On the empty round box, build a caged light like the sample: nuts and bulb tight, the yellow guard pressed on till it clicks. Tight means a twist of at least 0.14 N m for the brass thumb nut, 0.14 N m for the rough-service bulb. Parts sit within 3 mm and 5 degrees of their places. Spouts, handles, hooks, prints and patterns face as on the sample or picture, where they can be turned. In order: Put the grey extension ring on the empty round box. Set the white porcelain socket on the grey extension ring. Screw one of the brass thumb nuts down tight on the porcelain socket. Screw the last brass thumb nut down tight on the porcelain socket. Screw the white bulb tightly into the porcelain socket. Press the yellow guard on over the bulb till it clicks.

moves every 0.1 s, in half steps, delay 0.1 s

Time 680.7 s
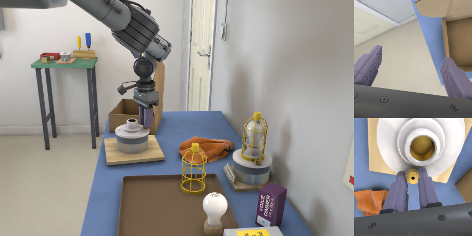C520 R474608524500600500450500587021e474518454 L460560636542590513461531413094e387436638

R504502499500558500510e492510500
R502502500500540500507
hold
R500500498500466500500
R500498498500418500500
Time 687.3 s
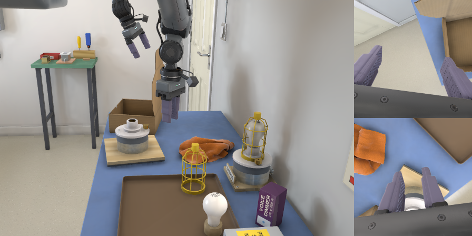C520 R500588484500600500461500408030e491476424 L460560636542590513461531413094e387436638

R552488419500416500500e493468448
R554490419500416500500e488482443
R552492417500416500500e483494440
R554488419500416498500e482492445
R548496420500416500500
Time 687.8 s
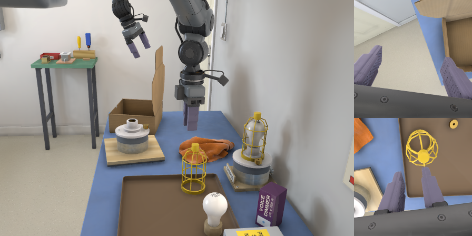C520 R515585461500600500539500408030e487471409 L460559636542590513461531413094e387436639

R548500426500416500500e487492468 Le500500498
R545506435500416500500e489504476
R536518439500416500500e492516479
R532532450500416498500e494522489
R526546458500422500500e498534500
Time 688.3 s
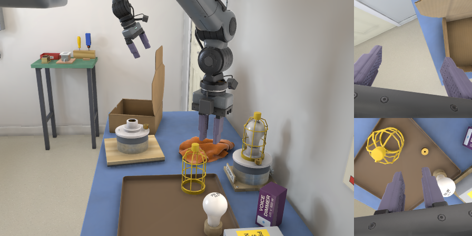C520 R526589443500600500593500464030e485472403 L460560636542590513461531413094e387436639

R522566469500448500500e498552509
R517588476500478498500e498566519
R507596486500494500500
R503590495500498500500
R500572500
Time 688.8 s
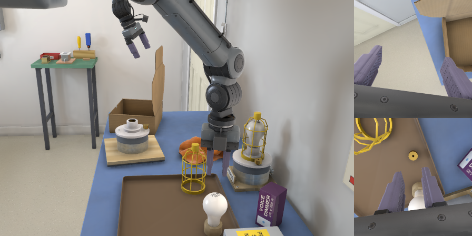C520 R530611438499600500599501488030e485489410 L460560636542590513461531413094e387436638

R498550500
R500524500
hold
hold
R502518500
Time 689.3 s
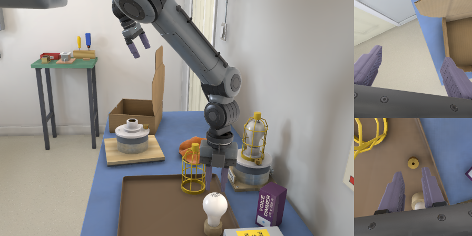C520 R529618438500600500599500488030e484494413 L460560636542590513461531413094e387436638

R502536500500500498500
R500542500
R502538500
R502534500
R500528502
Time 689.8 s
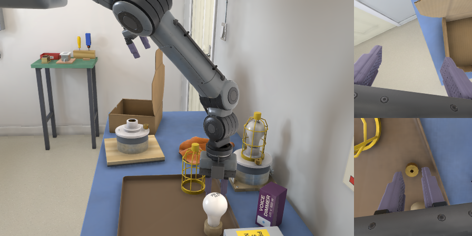C520 R530628438500600500599500488030e483503419 L460560636542590513461531413094e387436638

R500516500
R500506498
hold
R500500500500500500482
hold
hold
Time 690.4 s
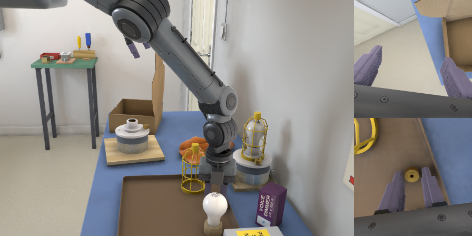C520 R530631438500600500599500488030e482505421 L460560636542590513461531413094e387436638

hold
hold
hold
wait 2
R500478500
R500454500500496500500
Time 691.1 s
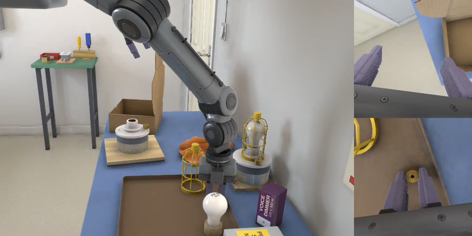C520 R530629438501600500599499488021e482503420 L460560636542590513461531413094e387436638

R503430497500488500500
R500412500500478500500e509432447
R498400500500474500500e510424451
R493398506500472502500e505422458
R483400516500468502500
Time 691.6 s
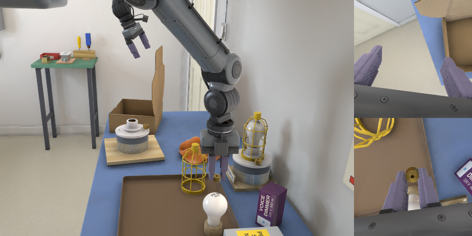C520 R529604438501600500600499508021e485483406 L460560636542590513461531413094e387436638

R473408528500466502500
R460426541500464502500
R448444554500464502500
R436466565498466500500e503482505
R429482572498468500500e504502511
